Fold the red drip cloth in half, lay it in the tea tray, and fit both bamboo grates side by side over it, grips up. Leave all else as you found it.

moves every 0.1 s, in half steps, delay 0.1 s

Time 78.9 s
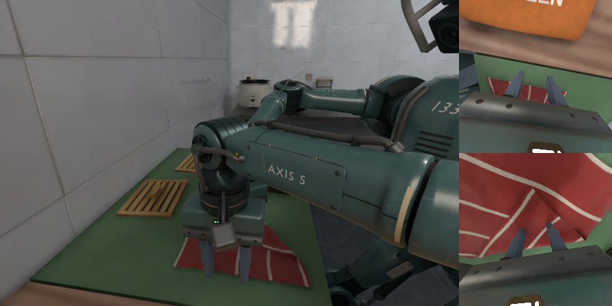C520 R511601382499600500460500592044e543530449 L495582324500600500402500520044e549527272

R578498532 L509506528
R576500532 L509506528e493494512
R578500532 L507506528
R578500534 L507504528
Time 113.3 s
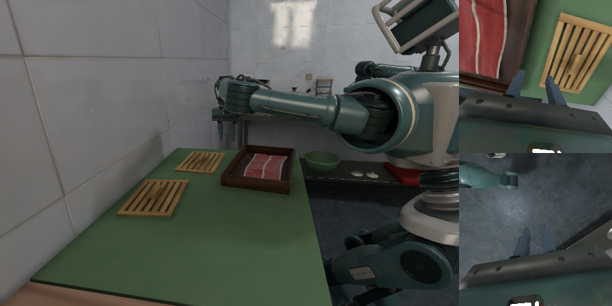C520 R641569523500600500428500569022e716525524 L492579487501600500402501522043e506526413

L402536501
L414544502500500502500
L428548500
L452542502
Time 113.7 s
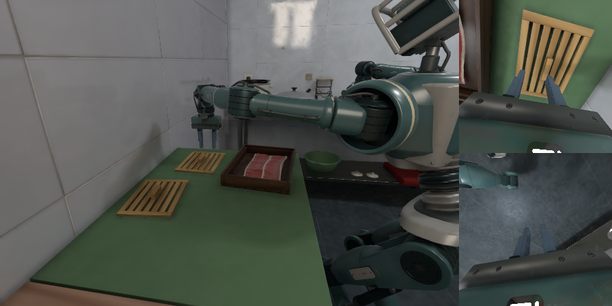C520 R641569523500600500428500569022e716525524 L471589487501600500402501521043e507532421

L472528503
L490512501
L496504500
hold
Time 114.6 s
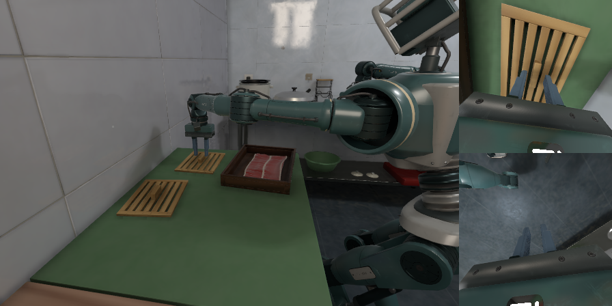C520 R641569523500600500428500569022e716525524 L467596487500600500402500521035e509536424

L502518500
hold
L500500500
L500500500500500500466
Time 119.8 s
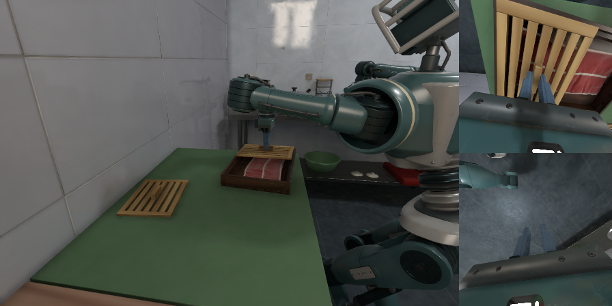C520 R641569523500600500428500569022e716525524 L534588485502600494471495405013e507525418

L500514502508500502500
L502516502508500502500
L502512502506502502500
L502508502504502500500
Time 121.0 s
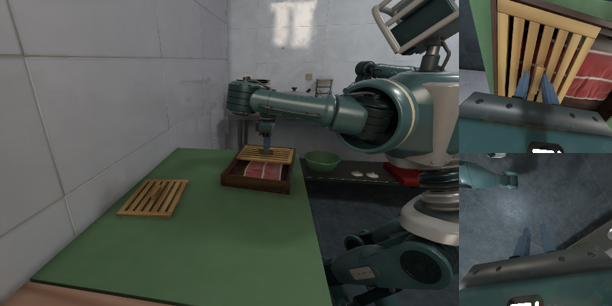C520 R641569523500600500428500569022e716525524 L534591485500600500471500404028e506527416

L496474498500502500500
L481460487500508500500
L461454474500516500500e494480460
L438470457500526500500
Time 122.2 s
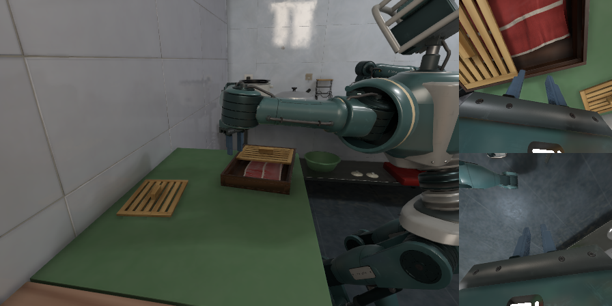C520 R641569523500600500428500569022e716525524 L497583459500600500425500434042e505529382

L417500444500538502500
L415502444498538502500
L415502442498540502500
L413502442500540502500
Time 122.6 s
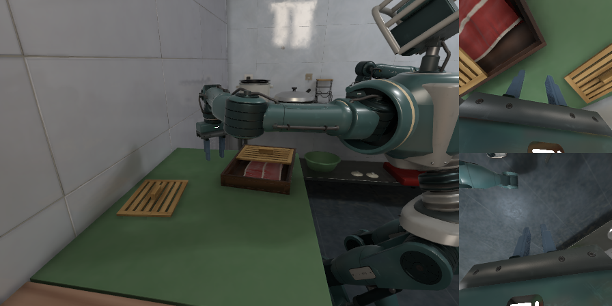C520 R641569523500600500428500569022e716525524 L481583448500600500411500454042e506531377

L415500442500538500500
L413500442498538500500e502494496
L411502441498538502500
L409506441500536502500
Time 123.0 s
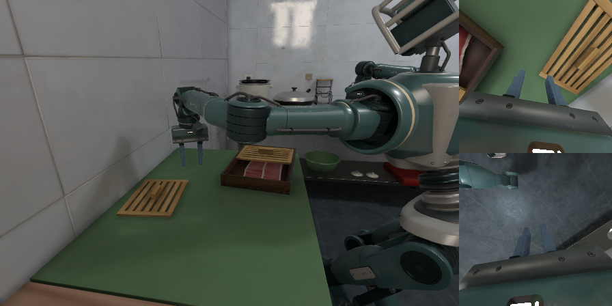C520 R641569523500600500428500569022e716525524 L463583435501600500402501480042e506532374

L413516442500532502500
L423530448500526502500
L436540457500518502500
L453538472
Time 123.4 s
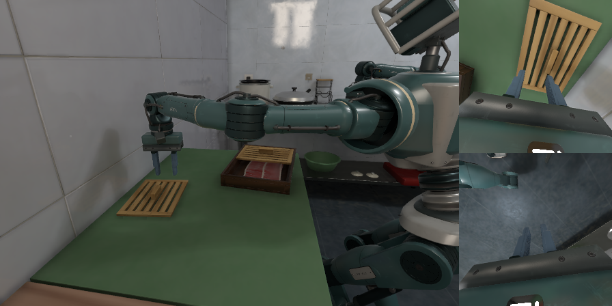C520 R641569523500600500428500569022e716525524 L444588422500600500400500505042e505533379

L473526485
L488514495
hold
L500500500
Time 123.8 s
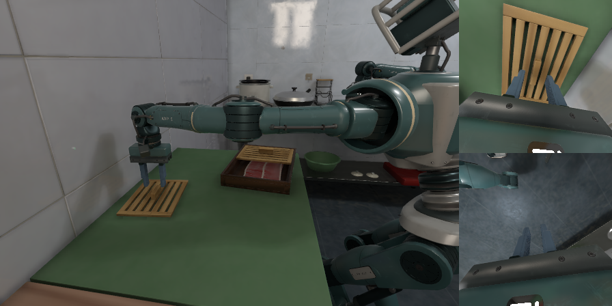C520 R641569523500600500428500569022e716525524 L439592418500600500400500507042e504534381

hold
L500502500500500500492
L500512500
L502524500
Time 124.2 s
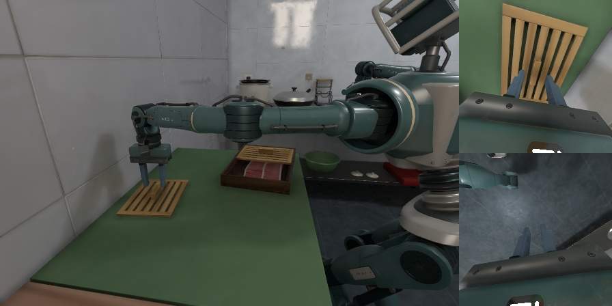C520 R641569523500600500428500569022e716525524 L439593418499600500400499507037e504534381

L502530500
L500530500
L500518500
hold
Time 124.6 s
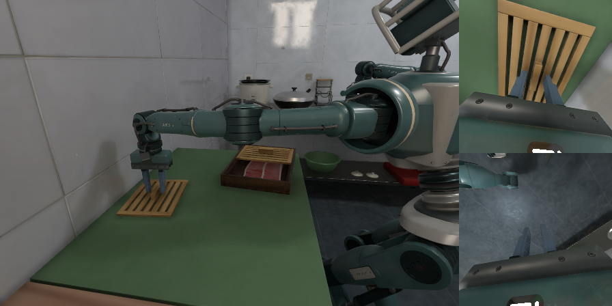C520 R641569523500600500428500569022e716525524 L439599418500600500400500507034e504536381

hold
L500500500500500498466
hold
hold
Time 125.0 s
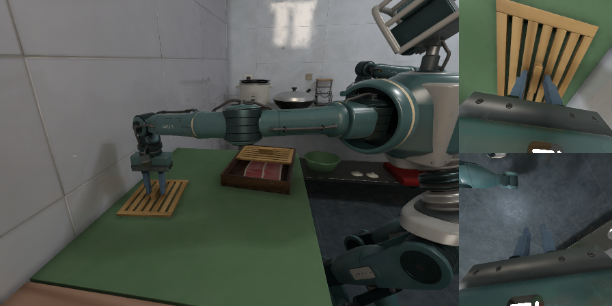C520 R641569523500600500428500569022e716525524 L439599418500600500400500507024e504536382

hold
hold
hold
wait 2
L500488500
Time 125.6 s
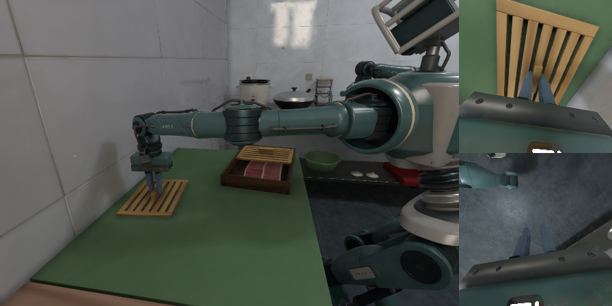C520 R641569523500600500428500569022e716525524 L439599418500600500400500507013e504536382

L500470500
L502440502
L506420504500498500500
L531432512500486500500e507476472
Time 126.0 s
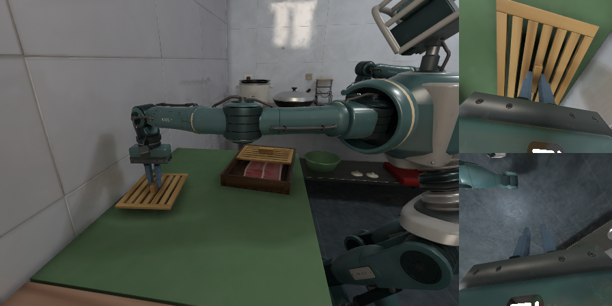C520 R641569523500600500428500569022e716525524 L439588419500600500400500506013e504534381

L561456519500472498500
L577482524500464498500
L581496526500462498500
L581500526500462496500
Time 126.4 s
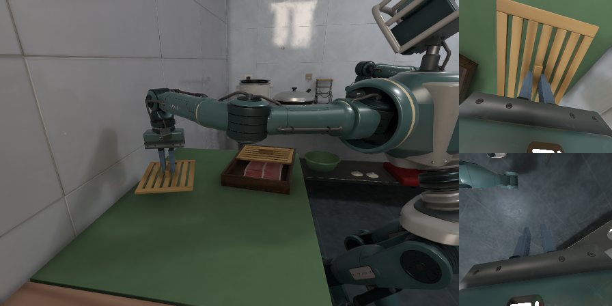C520 R641569523500600500428500569022e716524524 L452582423500600500401500486013e506532373

L579500526502462496500
L579502526502462496500
L579502524500462496500
L579500526500460496500
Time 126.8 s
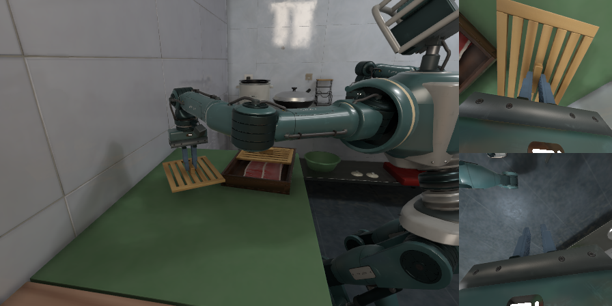C520 R641569523500600500428500569022e716524524 L470583429502600501410503457013e509534365

L577500526500462498500
L575502524500462498500
L577502524500462496500
L577500524500460496500
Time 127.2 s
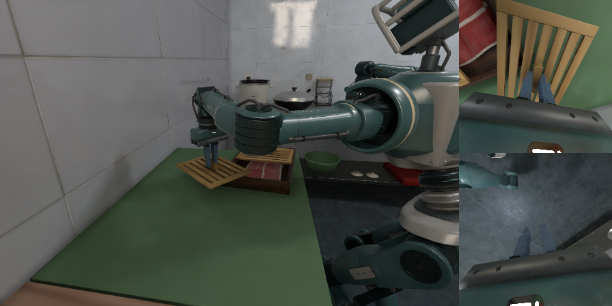C520 R641569523500600500428500569022e716524524 L484583433503600501423503436013e510535363

L577500526500460496500
L577500526502462498500
L579500526502462498500
L579500526500462496500
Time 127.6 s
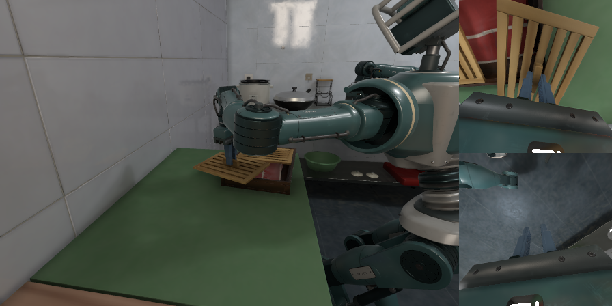C520 R641569523500600500428500569022e716524524 L502583440504600503447505415013e510535363

Re500502500 L579500526500462496500e493488520
L577504524500468498500e493486522
L569506521500476498500
L555508517500486498500
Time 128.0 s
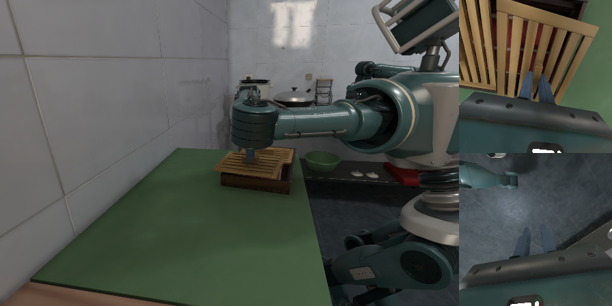C520 R641569523500600500428500569022e716525524 L518584445504600504468505405013e508533368

L535508512500494498500
L518504505
hold
L500500500
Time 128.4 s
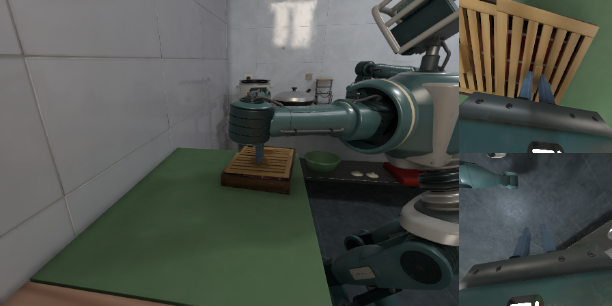C520 R641569523500600500428500569022e716525524 L523585447505600504470505405013e507532370

hold
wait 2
L500502504
L502506506
L500508504
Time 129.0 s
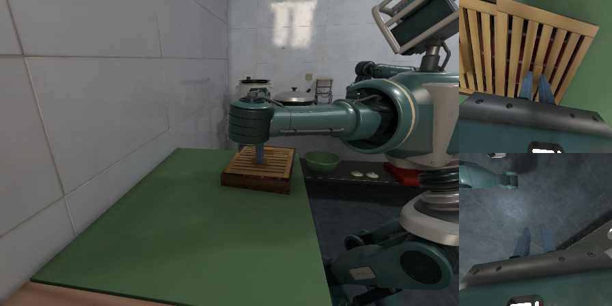C520 R641569523500600500428500569022e716525524 L523586447505600504470505405013e507532371

L496508500
L494506498
L494504496
L494504496498498502500
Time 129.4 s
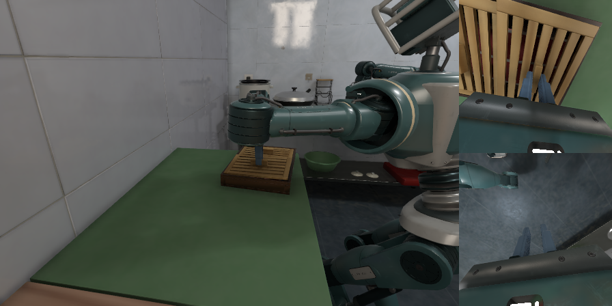C520 R641569523500600500428500569022e716525524 L522587447505600504470505405013e507533370

L496508498
L498512500496500504500
L498514500496500506500
L500514500496500506500
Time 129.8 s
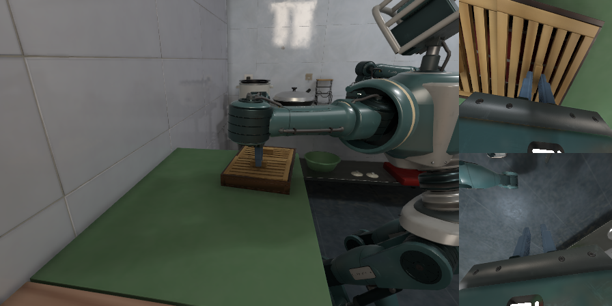C520 R641569523500600500428500569022e716525524 L522589447502600502471502404013e507533372

L500512500
L500508500498500502500
hold
hold
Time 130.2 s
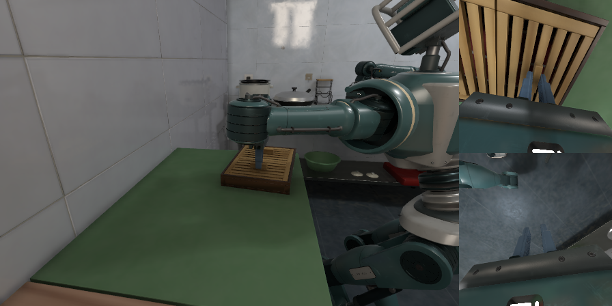C520 R641569523500600500428500569022e716525524 L522591447500600500471500404013e506533373

L500504498500502502513
hold
L500504500500500500500
hold
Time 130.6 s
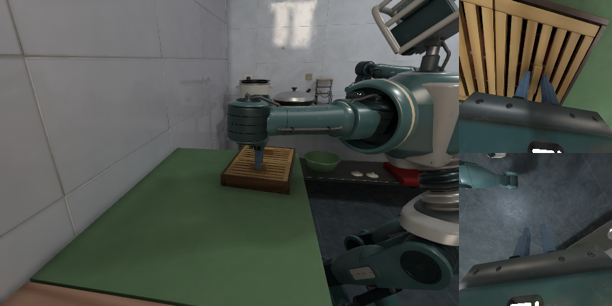C520 R641569523500600500428500569022e716525524 L522591447500600500471500404026e506533373

L500498500500500500534
L500490500
L500476500
L500454500
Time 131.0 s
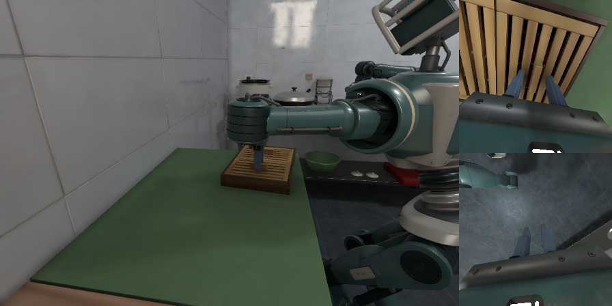C520 R641569523500600500428500569022e716525524 L522589447500600500471500404053e506532373

L502432498
L516418495
L530416492
L541424490e501470510
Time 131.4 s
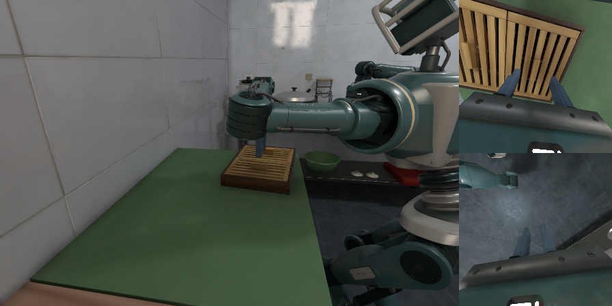C520 R641569523500600500428500569022e716525524 L525573446500600501471501404060e507529374

L543438488
L533458490
L520474495
L508488498
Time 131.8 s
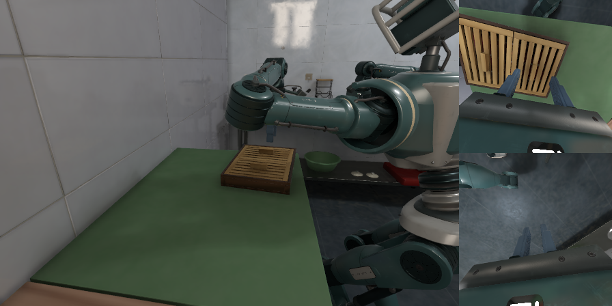C520 R641569523500600500428500569022e716525524 L532563444500600500471500404060e507525375

hold
hold
hold
hold
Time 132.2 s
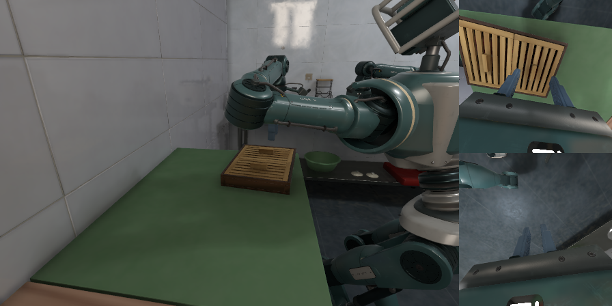C520 R641569523500600500428500569022e716525524 L532562444500600500470500404060e507524375

hold
hold
hold
hold
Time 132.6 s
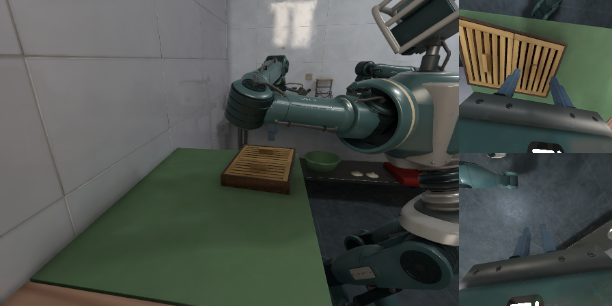C520 R641569523500600500428500569022e716525524 L532562444500600500470500404060e507524375

hold
hold
hold
hold
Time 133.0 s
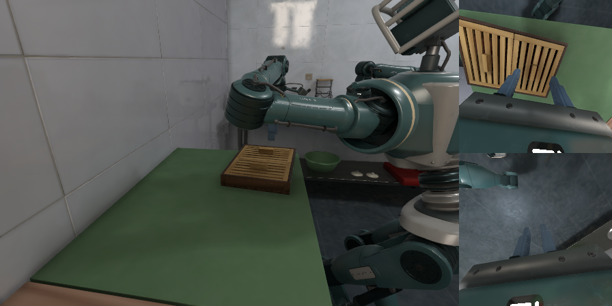C520 R641569523500600500428500569022e716525524 L532562444500600500470500404060e507524375

done
